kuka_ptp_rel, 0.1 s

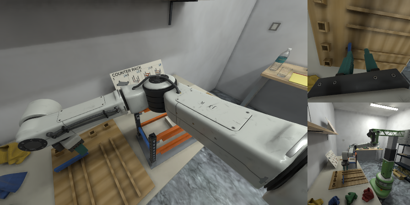R joints 10 80 -95 88 80 -85 -30, 856 276 133, -1 0 -100, -94 -33 1, 32. Torso joints 484. Base. Head -37 43. Camera 508 145 590, 58 -44 -68, -60 -80 0

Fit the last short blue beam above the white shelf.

PTP_REL {A1 -3.59, A2 -1.07, A3 0.31, A4 -5.62, A5 -0.50, A6 1.17, A7 2.27}
SET_torso({t1 1.3})
